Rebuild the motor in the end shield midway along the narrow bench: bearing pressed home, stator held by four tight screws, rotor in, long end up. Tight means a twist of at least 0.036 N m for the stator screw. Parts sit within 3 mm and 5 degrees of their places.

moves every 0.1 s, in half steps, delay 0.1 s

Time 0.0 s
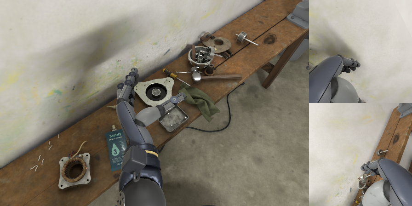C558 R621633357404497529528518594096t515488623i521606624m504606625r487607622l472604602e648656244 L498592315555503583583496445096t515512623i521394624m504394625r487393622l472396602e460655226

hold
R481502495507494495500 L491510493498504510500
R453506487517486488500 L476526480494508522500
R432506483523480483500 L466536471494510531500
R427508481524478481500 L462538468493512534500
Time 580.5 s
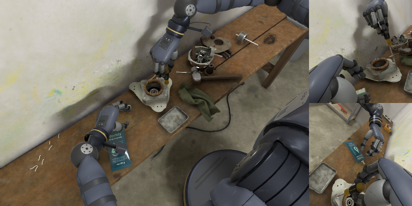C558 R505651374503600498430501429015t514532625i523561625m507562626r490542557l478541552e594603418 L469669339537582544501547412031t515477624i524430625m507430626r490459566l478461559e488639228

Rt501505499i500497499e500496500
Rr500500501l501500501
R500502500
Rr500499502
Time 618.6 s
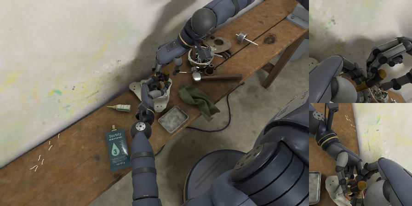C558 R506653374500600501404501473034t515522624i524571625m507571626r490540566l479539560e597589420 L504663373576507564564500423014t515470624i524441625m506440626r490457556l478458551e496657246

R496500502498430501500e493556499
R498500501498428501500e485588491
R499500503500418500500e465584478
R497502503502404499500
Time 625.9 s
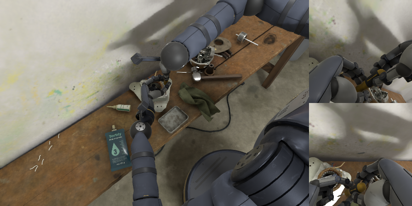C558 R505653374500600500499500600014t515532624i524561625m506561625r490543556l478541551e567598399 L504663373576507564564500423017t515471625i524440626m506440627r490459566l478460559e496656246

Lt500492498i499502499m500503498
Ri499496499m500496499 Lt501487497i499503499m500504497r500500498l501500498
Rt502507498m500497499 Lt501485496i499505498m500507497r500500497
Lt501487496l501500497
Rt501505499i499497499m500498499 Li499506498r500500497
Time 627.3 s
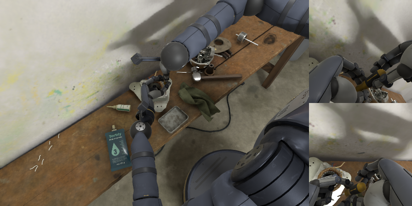C558 R505653374500600500499500600031t515524624i524570625m506570625r490541560l478539555e567598399 L504663373576507564564500423014t515469624i524440625m507440626r490459557l479459553e496656246

Rr500500502l500500502
R501500502
R501498502500492500500r500500502e505484507
R500498500500454500500r500500502l501500502e524458527
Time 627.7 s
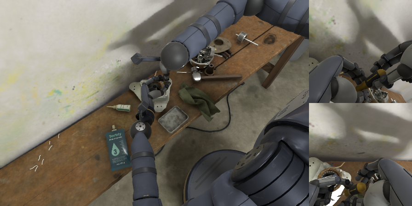C558 R505653374500600500497500600032t515523624i524570625m506570625r490541563l478539557e567597399 L504663373576507564564500423014t515469624i524440625m507440626r490458556l478458551e496656246

R501498497500414500500r500500502
R506500498500396500500r500500502
R507500497500392500500l500500501
R504500500498392501500
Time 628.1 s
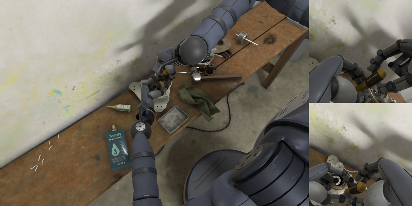C558 R505653374500600501434500575032t515523624i524571625m506571625r490541565l479539559e579591410 L504663373576507564564500423014t515470624i524440625m507440626r490458556l478458551e496656246

R503500501498394501500e583492552
R503500503500398500500
R502498504500402500500
R502500504498412501500
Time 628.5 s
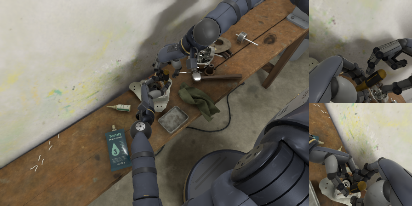C558 R506653374501600501400501509032t515523624i524571625m506570625r490541566l479539559e594589419 L504663373576507564564500423014t515470624i524440625m507440626r490458556l478458551e496656246

R499500503496424502500
R497498503498430501500
R497498503499432503500
R497500503499430503500
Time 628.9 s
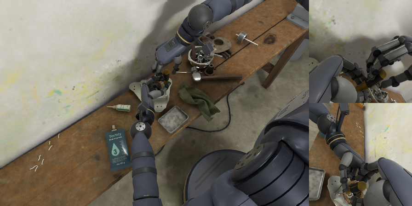C558 R506653374500600500410500456032t515523624i524571625m506571625r490541566l479539559e597591420 L504663373576507564564500423014t515470624i524440625m507440626r490458556l478458551e496656246

R497500503500428500500e483570492
R498500501500418500500e467594479
R498502501500406500500
R496500502500398500500
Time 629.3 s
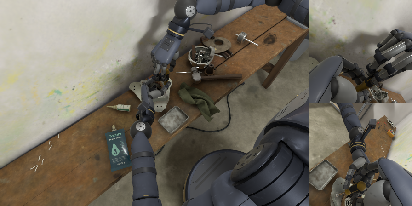C558 R505653375500600500451500413032t515523624i524571625m506571625r490541566l479539559e591606417 L504663374576507564564500423014t515470624i524440625m507440626r490458556l478458551e496656245

R496500500502396499500
R498500496500424500500
R499498494500466500500
R500500496502492499500
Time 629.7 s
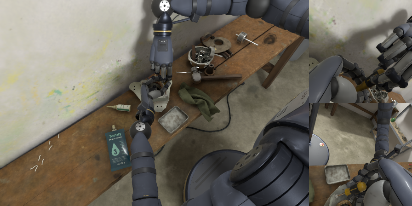C558 R505653374499600499502499400032t515523624i524571625m506571625r490541566l479539559e578607408 L503663373576507564564500423014t515470624i524440625m507440626r490458556l478458551e496656246

R502500499
hold
hold
Rt500502500i500498500m501499500
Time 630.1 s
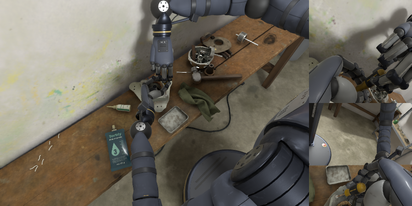C558 R505653374500600500502500400032t515523624i524571625m506571625r490541566l479539559e578607408 L504663373576507564564500423014t515470624i524440625m507440626r490458556l478458551e496657246

Rt500505500i500495500m501496500
Ri500495500
Rt500504500i500495500m500495500
Rt500504500i500495500m500495500
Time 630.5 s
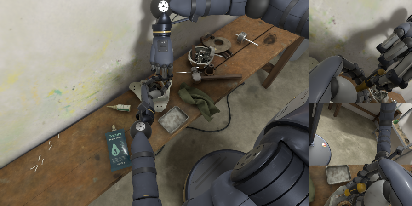C558 R505653374500600500502500400023t515528624i524565625m507566625r490541566l479539559e578607408 L504663373576507564564500423014t515470624i524440625m507440626r490458556l478458551e496657246

Rt500504500i500495500m500495500
Rt500504500i500495500m500495500
Rt500499500i500494500m500495500
Rt500502499i499499499m500499499
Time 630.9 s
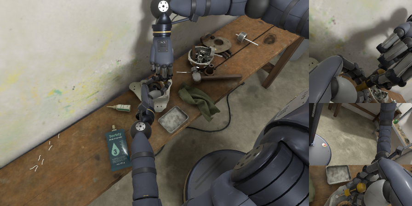C558 R505653374500600500502500400016t515530625i524560626m507562626r490541566l479539559e578607408 L504663373576507564564500423014t515469624i524440625m507440626r490458556l478458551e496656246

Rt500507498i499498499m499498499r500500499l500500499
Rt501513497i499497498m499497498r500500497l501500497
Ri499495498m500496498
Rt501511497i499494498m500495498r500500497
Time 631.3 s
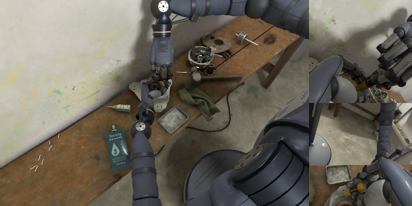C558 R505653374500600500502500400014t515532624i524561625m506562625r490541563l479539557e578607408 L504663373576507564564500423014t515469625i524440625m507440626r490458556l478458551e496656246

Rr500500497l501500498
Rl500500498
Rr500500497l500500498
Rl500500498
Rr500501497l500501498 Lt501489497i500505498r500499500
Lt500495499i500502499m500503499
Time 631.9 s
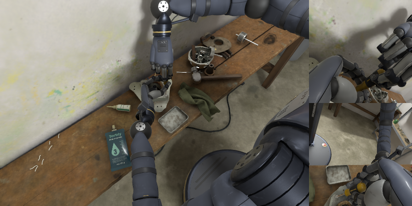C558 R505653374500600500502500400014t515532624i524560625m506562625r490541559l479540553e578607408 L504663373576507564564500423014t515470625i524441625m507440626r490458556l478458551e496656246

Lt500501500i500499500m500499500r500501500
Rr499501498l500501498 Lt500502500i499498500m500498500r500501500
Lt500503500i499497500m500497500
Lt500503500i500496500m500496500
Lt500506499i500493500m500492499r500500503l500501502
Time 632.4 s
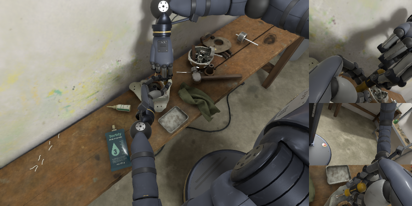C558 R505653374500600500502500400014t515532624i524560625m506562625r490542556l478541551e578607408 L504663373576507564564500423020t515472625i523438625m507438626r490459556l478458551e496656246

Lt500503499r500501503l501502505
Lt500501500i500496500m500496500r500501507l500501504
Lm500499500
Lr500500503l500500502
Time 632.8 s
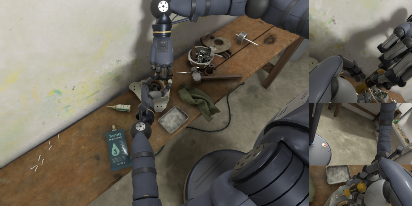C558 R505653374500600500502500400014t515532624i524560625m506562625r490542556l478541551e578607408 L504663373576507564564500423030t515476624i523431625m507431625r490460561l478460555e496656246

Lr500500502
Lr500500502
Lr500500502l500500502
R499500498500502500500 Lr500500502
R500500500500532500500
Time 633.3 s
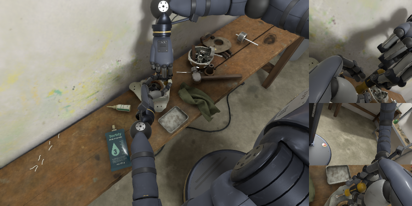C558 R505653374500600500501500400014t515532624i524560625m506562625r490542556l478541551e578607408 L504663373576507564564500423029t515475625i523431625m507431625r490460565l478460558e496656246

R501500502500574500500e565500544 Ll501500501
R504500505500598500500
R506502504500600500500
R505502502499594503500e565476535 Ll500501501
